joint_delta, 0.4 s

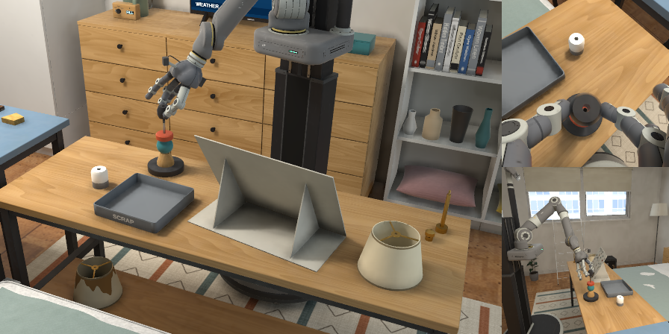R joints -40 48 -51 130 130 21 -10, 573 -120 222, 49 -30 -82, -50 -87 3, 34, tips 0 -30 175, 30 94 176, 0 28 177, -30 95 177. Torso joints 831. Base. Camera 1821 1106 940, -72 -51 -47, -59 81 3

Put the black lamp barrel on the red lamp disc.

R499521500497510516496485t500518494i500500500m500471489r500500499 B500500500
